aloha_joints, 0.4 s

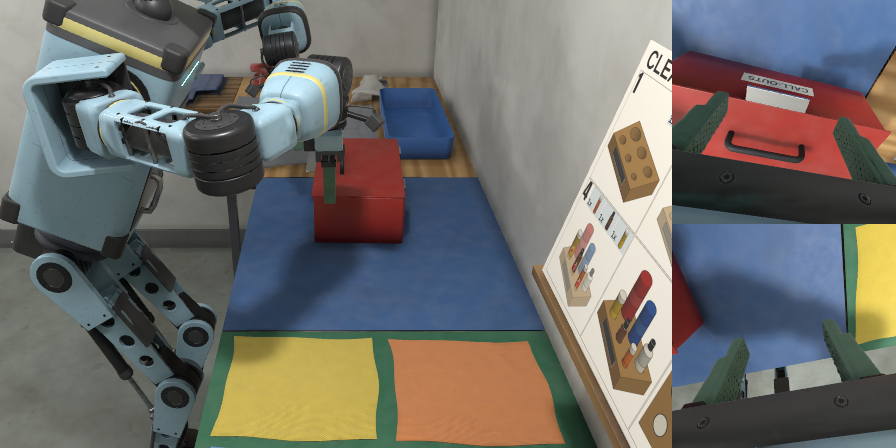R joints 120 47 -88 117 -84 94 -112, 439 -203 232, 1 -2 -100, 2 -100 2, 70. L joints 130 45 -106 138 -95 78 -87, 361 163 188, 17 -1 -99, 1 100 -1, 100. Torso joints 432. Base. Camera 460 -1313 769, -1 87 -48, 100 1 0
[2.276, 0.785, -1.851, 2.416, -1.660, 1.369, -1.524, 0.91, 2.102, 0.826, -1.543, 2.035, -1.466, 1.647, -1.947, 0.64, 0.432, 0.000, 0.000, 0.000]

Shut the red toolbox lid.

[2.345, 0.825, -1.763, 2.382, -1.410, 1.443, -1.616, 0.91, 2.095, 0.826, -1.547, 2.034, -1.470, 1.642, -1.948, 0.64, 0.435, 0.000, 0.000, 0.000]
